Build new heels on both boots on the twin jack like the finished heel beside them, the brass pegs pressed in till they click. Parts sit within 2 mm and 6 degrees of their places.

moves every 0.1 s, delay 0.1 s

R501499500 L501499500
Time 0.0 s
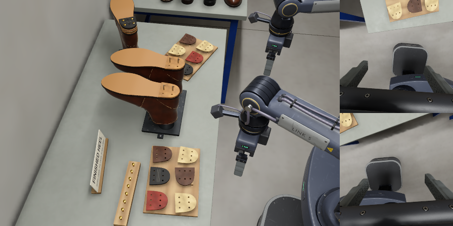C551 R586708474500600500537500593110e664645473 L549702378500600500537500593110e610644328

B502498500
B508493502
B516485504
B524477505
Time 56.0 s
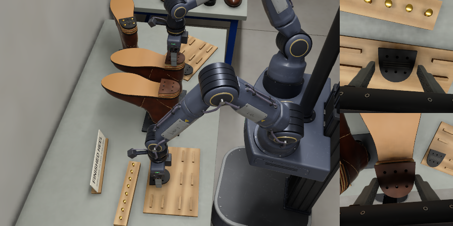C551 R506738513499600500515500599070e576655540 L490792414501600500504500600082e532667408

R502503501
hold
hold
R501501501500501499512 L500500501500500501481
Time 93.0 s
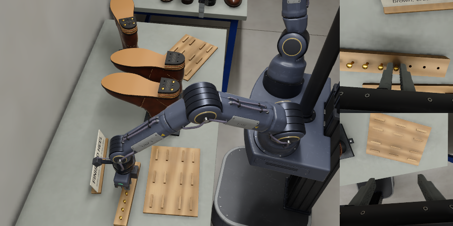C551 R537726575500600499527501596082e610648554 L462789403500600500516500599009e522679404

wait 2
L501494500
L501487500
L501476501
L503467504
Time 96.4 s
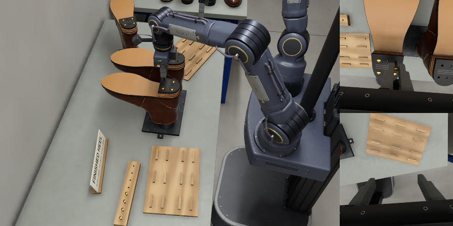C551 R537726575500600499527501596082e610648554 L495730482500600500516500599009e551650431

hold
hold
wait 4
L501499498
hold
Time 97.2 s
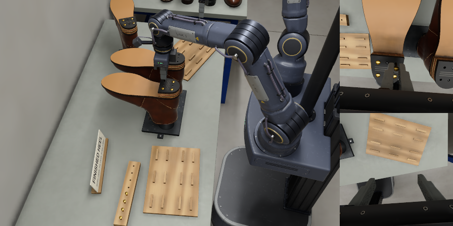C551 R537726575500600499527501596082e610648554 L495731482500600500516500599009e551651431

hold
hold
L500505499
L501509499501500500511
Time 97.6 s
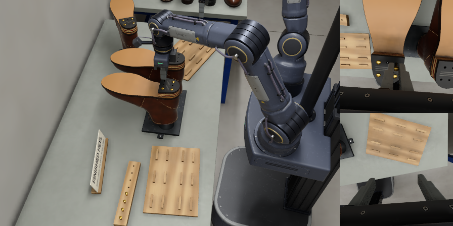C551 R537726575500600499527501596082e610648554 L495732481500600500516500599009e551651431

L501507499
hold
hold
hold
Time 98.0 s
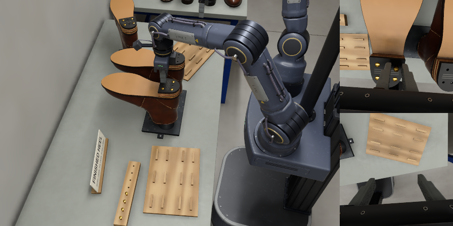C551 R537726575500600499527501596082e610648554 L495734481500600501516499599020e551651431

L501495498
L501491496
L501492491
L500499488
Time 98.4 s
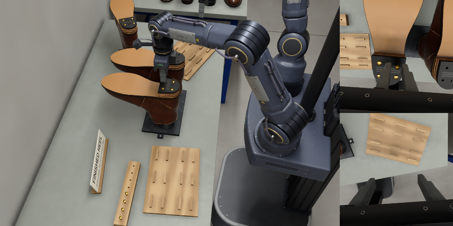C551 R537726575500600499527501596082e610648554 L495731480500600501516499599020e552650429

L499510491
L500518496
L501519498499500500500
L500515498
